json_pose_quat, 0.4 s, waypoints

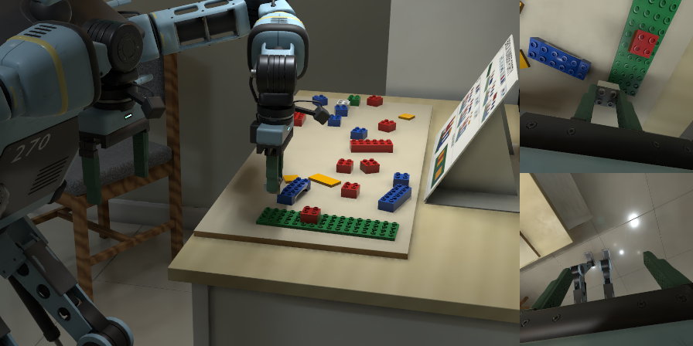R 393 -180 972, 0 0 -100, 0 -100 0, 110. L 477 193 855, -1 1 -100, 22 -97 -1, 30. Base. Camera 1089 -1126 1436, -41 84 -36, 90 44 0
{"right": {"position": [0.393, -0.180, 0.972], "rotation": [0.000, 1.000, 0.000, 0.000], "gripper": 0.110}, "left": {"position": [0.477, 0.193, 0.855], "rotation": [0.005, -0.994, -0.113, 0.006], "gripper": 0.030}, "base": [0.000, 0.000, 0.000]}

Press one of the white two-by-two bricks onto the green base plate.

{"left": {"position": [0.498, 0.162, 0.833], "rotation": [0.002, -0.996, -0.090, 0.003], "gripper": 0.000}}
